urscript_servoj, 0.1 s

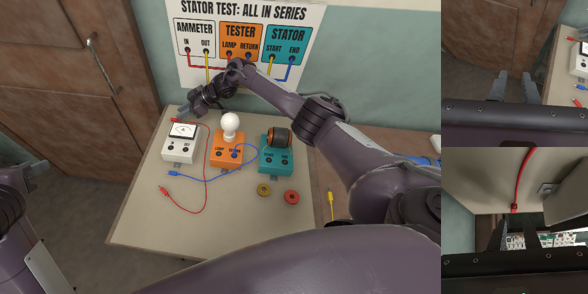R joints 62 24 -59 43 -57 15 -152, 695 -88 46, 30 74 -61, -93 37 0, 25. L joints 8 -1 5 136 68 -105 99, 483 270 206, 74 -20 -64, -26 -97 1, 24. Torso joints 758. Base. Head -21 54. Camera 124 -27 597, 54 -21 -81, -36 -93 0
servoj([1.0832, 0.4180, -1.0213, 0.7544, -0.9863, 0.2704, -2.6513]) # right
rq_move(196) # right
servoj([0.1381, -0.0219, 0.0808, 2.3776, 1.1804, -1.8332, 1.7322]) # left
rq_move(200) # left
set_torso([0.758])
set_base([0.000, 0.000, 0.0000])
set_head([-0.3691, 0.9431])

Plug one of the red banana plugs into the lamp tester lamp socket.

servoj([1.1163, 0.3578, -1.0642, 0.6458, -0.9869, 0.3087, -2.6778]) # right
servoj([0.1388, -0.0221, 0.0817, 2.3766, 1.1806, -1.8336, 1.7313]) # left
set_base([0.000, 0.000, 0.0001])
